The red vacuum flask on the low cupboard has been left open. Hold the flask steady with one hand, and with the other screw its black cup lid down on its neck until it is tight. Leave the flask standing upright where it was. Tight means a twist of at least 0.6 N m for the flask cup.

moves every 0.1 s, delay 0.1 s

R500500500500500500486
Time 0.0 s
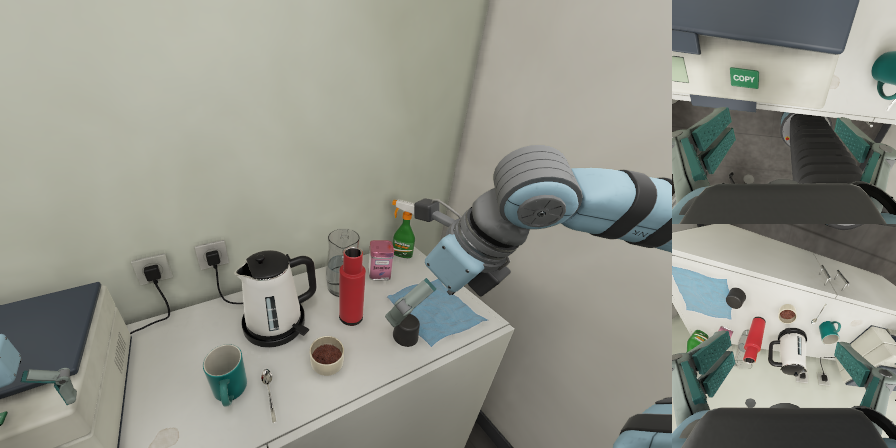C530 R527584338475591533423502436120e597543301 L378622314500600500584500554120e409583266

R497499505498502504500
R493499513494504509500
R491500521490506514500
R490502526487508517500
R491506529484510519500
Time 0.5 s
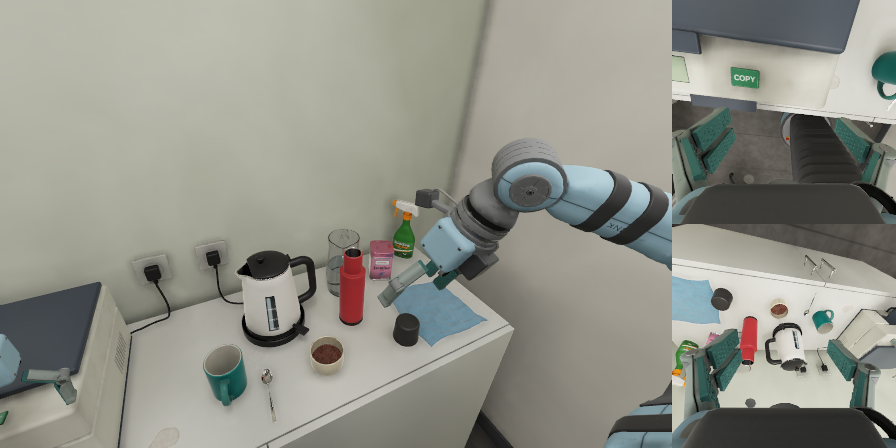C530 R524584345463590524420482443106e596551305 L378622314500600500584500554120e409583266

R493511531480512522500
R495517531478512522500
R497522529479512521500
R499528527478512521500
R502533525478513521500
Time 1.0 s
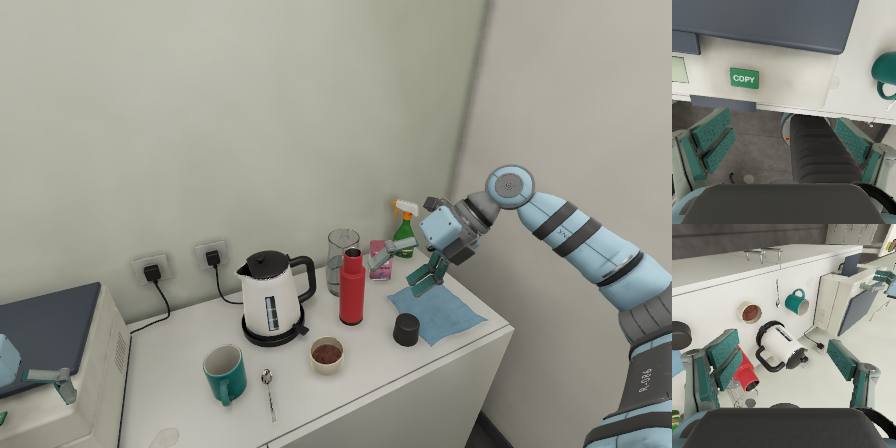C530 R521593361431572501430433476106e591571312 L378622314500600500584500554120e409583266

R505538522479515521500
R508542521480518520500
R511543519482520519500
R514546519484524518500
R515544519487527516500
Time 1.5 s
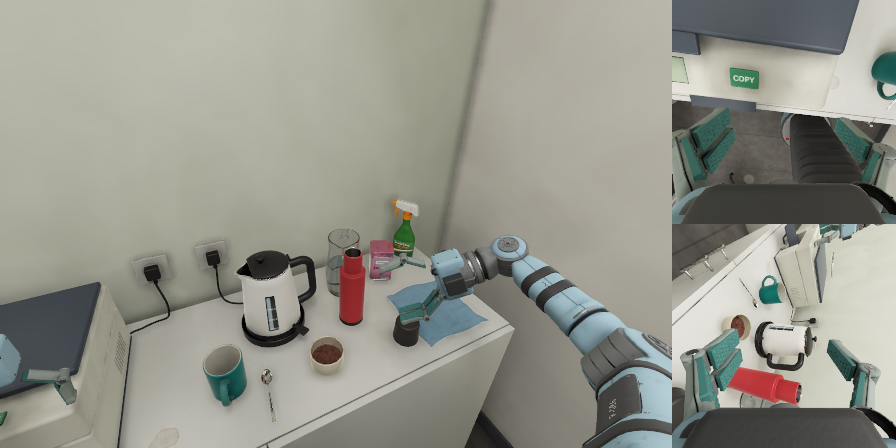C530 R525614372408538505464410524106e586589310 L378622314500600500584500554120e409582266

R515541519488529514500
R514536519489530512500
R512531518489531511500
R510526516487532510500
R508522513486531510500
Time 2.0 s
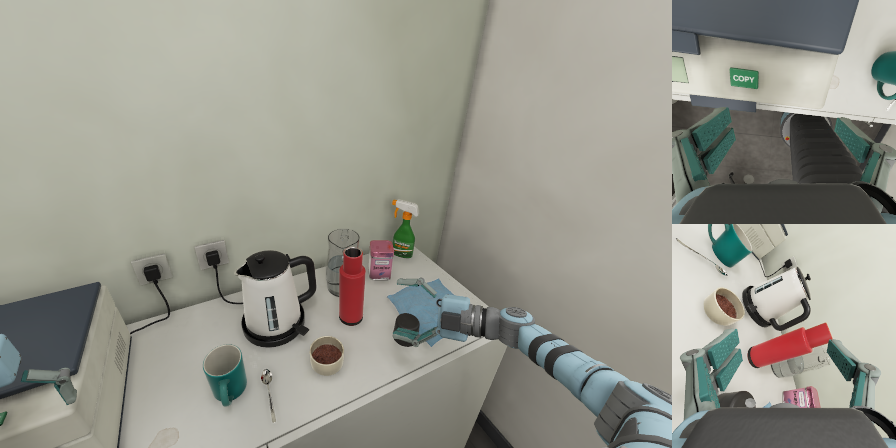C530 R532634382414520548509415552106e587600300 L378622314500600500584500554120e409582266

R507520511484530510500
R507519509483528510500
R507518506481527510500
R507518504479527510500
R506518503478526510500
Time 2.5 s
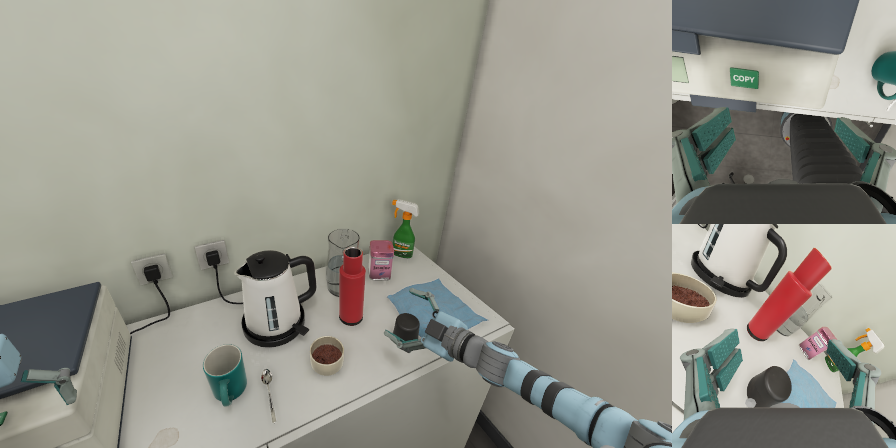C530 R536645387445527579555440558106e589605291 L378622314500600500584500554120e409582266

R506517501478524509500
R506517499477524509500
R507516499476524509500
R508514499477522508500
R509511500476522507500
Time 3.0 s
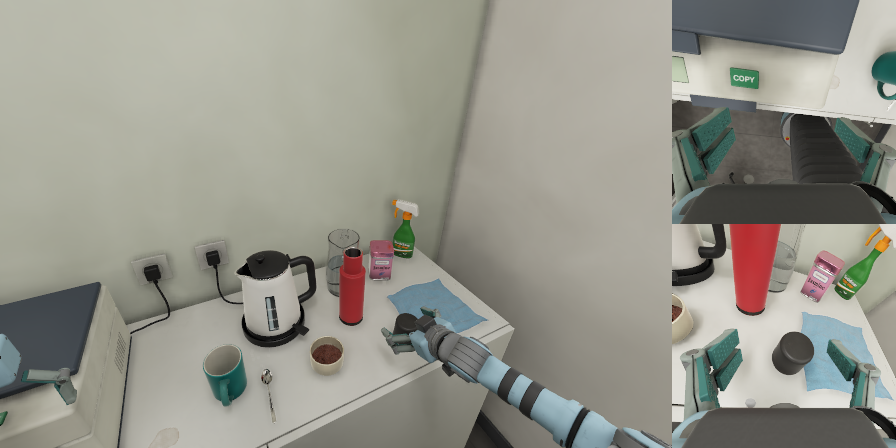C530 R540654388476555580587476543106e585610291 L378622314500600500584500554120e409583266

R509507501478519506500
R508503501481517505500
R507500502484514504500
R506497503487511504500
R505497502492508503500
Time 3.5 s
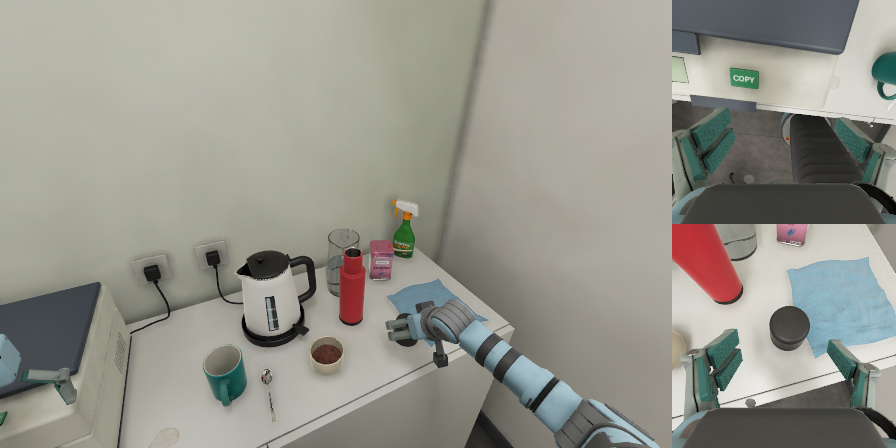C530 R544657389491579561599498517106e578610300 L378622314500600500584500554120e409583266

hold
hold
hold
R499510508
R499520516
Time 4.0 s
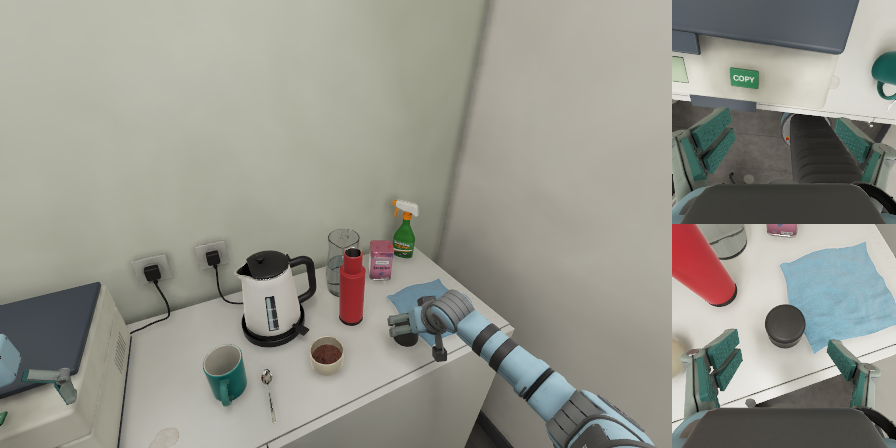C530 R545656390493581558599500512106e577609303 L378622314500600500584500554120e409582266

R499525520
R499526520500500499500
R499522517
R499516512501500500460
R500508506501500500460
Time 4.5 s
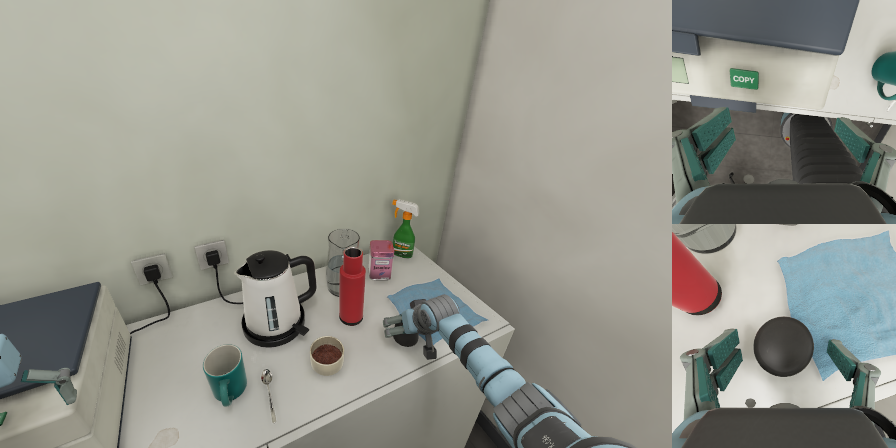C530 R544669399493582557599501512106e563614308 L378622314500600500584500554120e409583266

R501502501501500499460
R500500500500500499460
R500500500500500500460
R500500500500500500490
R500500500500500500490
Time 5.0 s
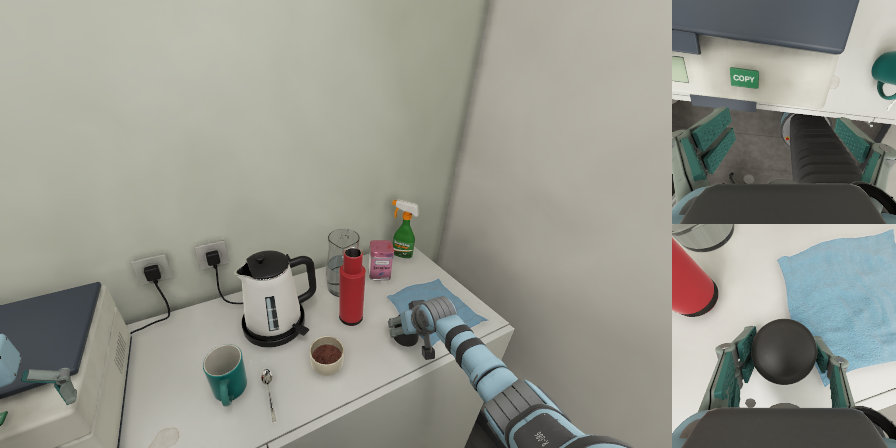C530 R544671401493582557599500512068e560614310 L378622314500600500584500554120e409582266

R500500500500500500490
hold
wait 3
R501490501
R502478502500501501500
R503468502
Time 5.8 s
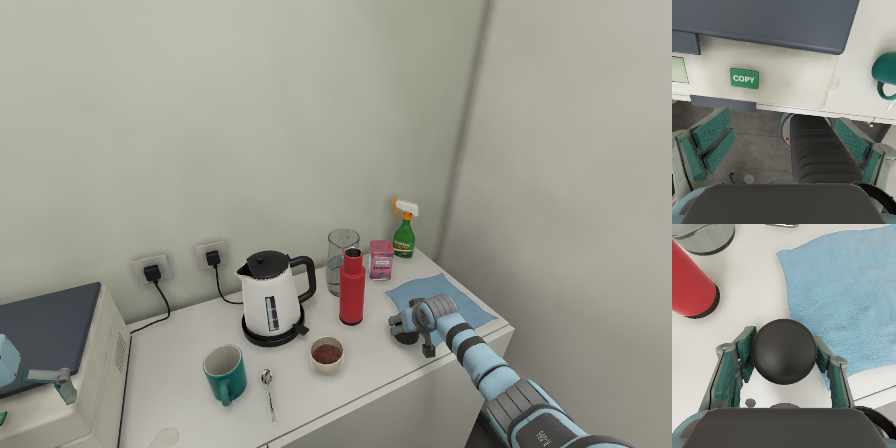C530 R545668401493582557599500512068e561614309 L378622314500600500584500554120e409582266

R501462502
R498456502
R494451503500499500500
R490448506
R488449508500499499500
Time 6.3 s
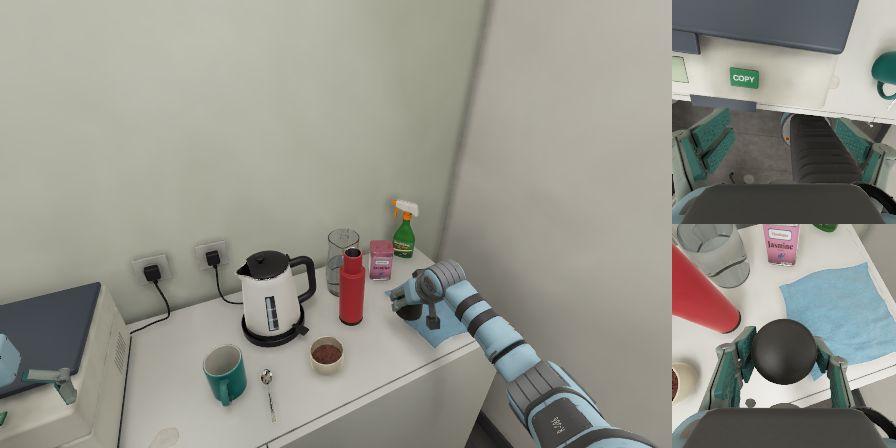C530 R543645402493582557599500512068e567607312 L378622314500600500584500554120e409582266

R487448508
R487448507500499500500
R487448507
R486449508500499501500
R478459514501500502500
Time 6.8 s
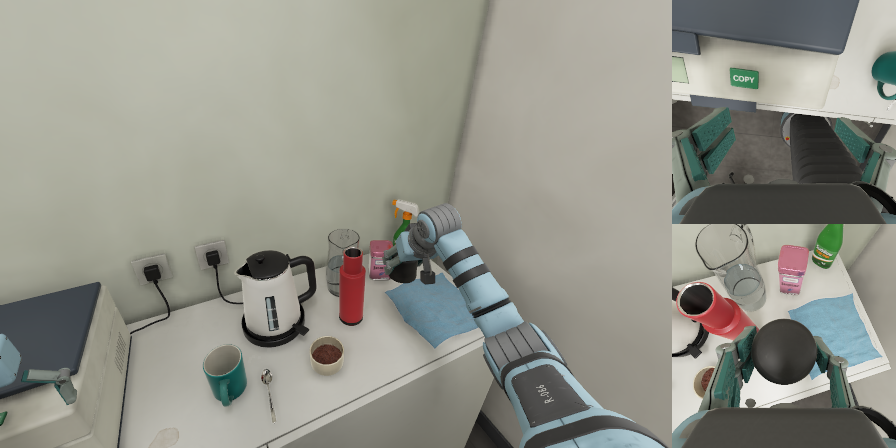C530 R537617406492582557599500514068e561599322 L378622314500600500584500554120e409582266

R467470521501500503500
R460486522
R457497520501499500500
R460501515502498499500
R466500509502497499500
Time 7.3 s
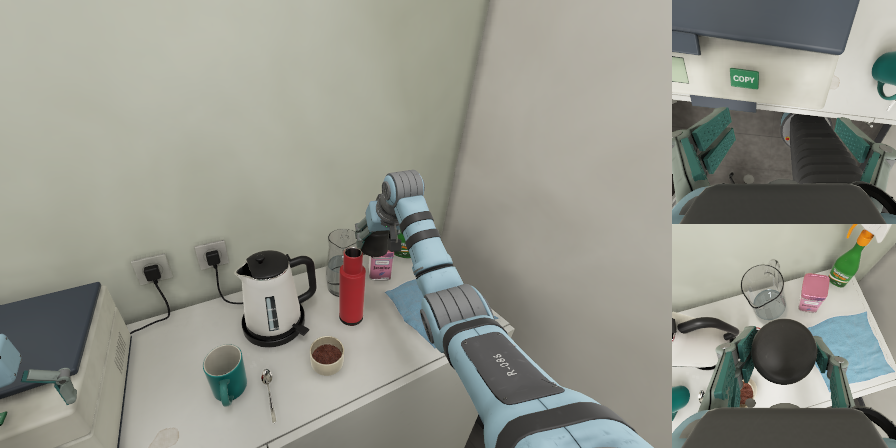C530 R518607416489582556599503515068e539588332 L378622314500600500584500554120e409583266

R474499505501497499500
R481499503501497498500
R489500501
hold
hold
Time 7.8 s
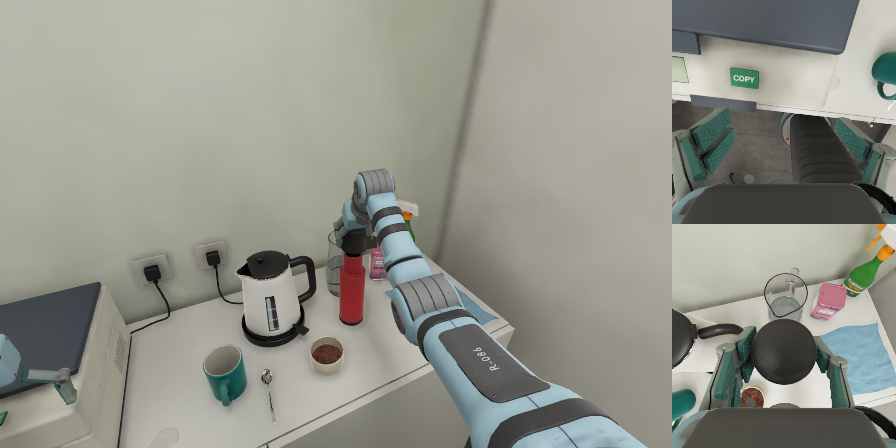C530 R507607419489581557598500519068e528584333 L378622314500600500584500554120e409583266

hold
hold
hold
R500502499
R500504499
R500505499
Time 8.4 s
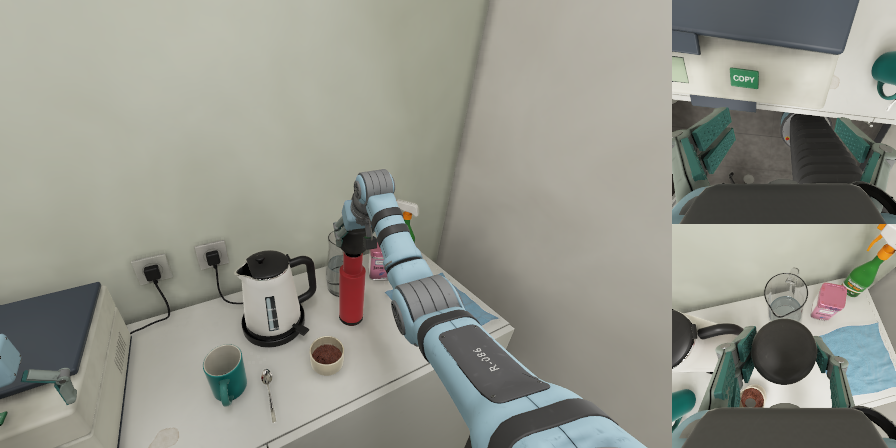C530 R507607419489581557598500519068e528585333 L378622314500600500584500554120e409582266

R500505498499500501500
R500505499
R500506500500500500500
R500506500
R500505499
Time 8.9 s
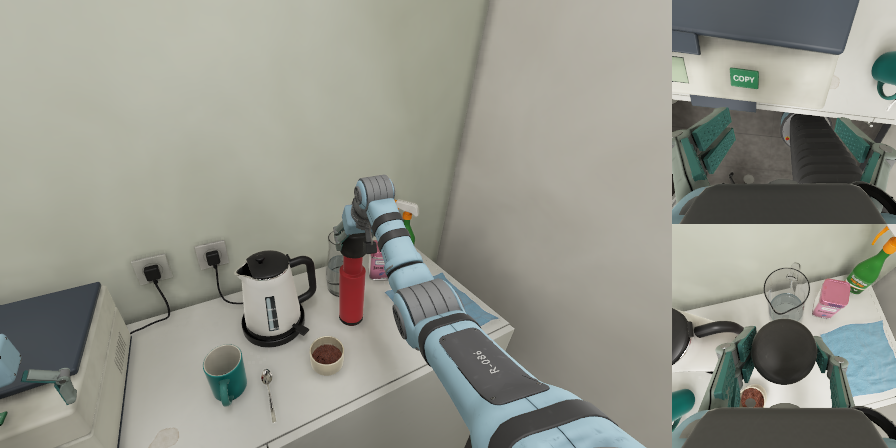C530 R507610419488582556598501519068e528586332 L378622314500600500584500554120e409582266

R500505499
R500500500
hold
R500500501
hold
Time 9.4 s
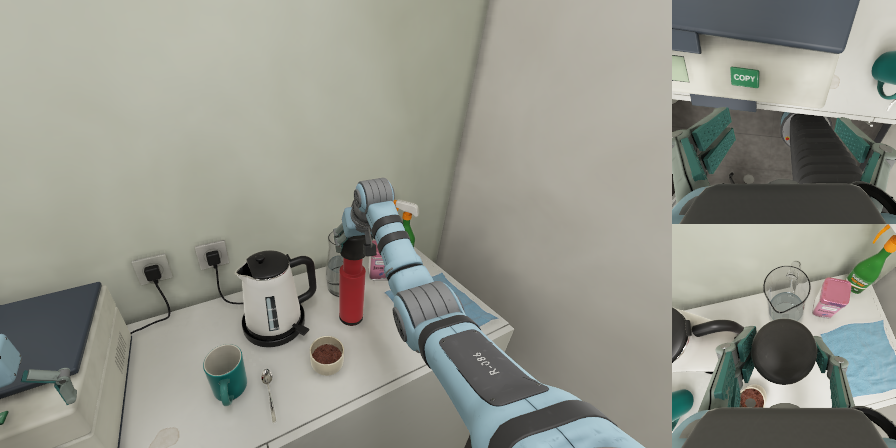C530 R507611419489582557598500519068e528587333 L378622314500600500584500554120e409583266

hold
hold
R500493499
R500488500
R500488500
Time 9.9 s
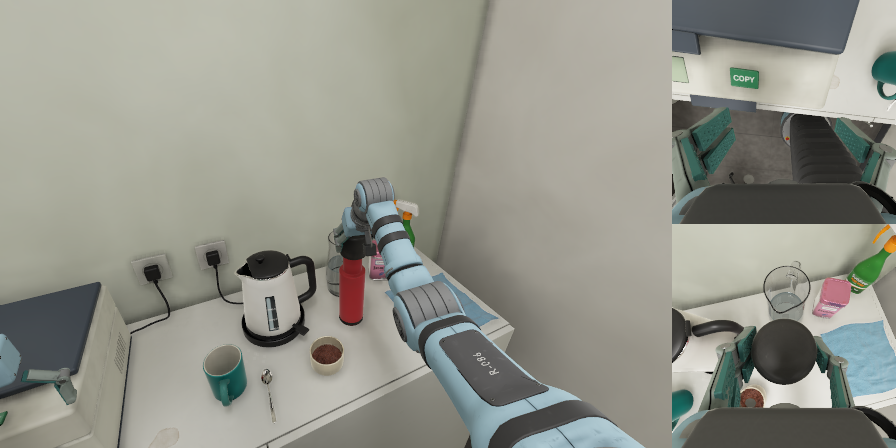C530 R507610418489582557598500519068e528587332 L378622314500600500584500554120e409582266

R500491500
R500495500
hold
R500499499
hold
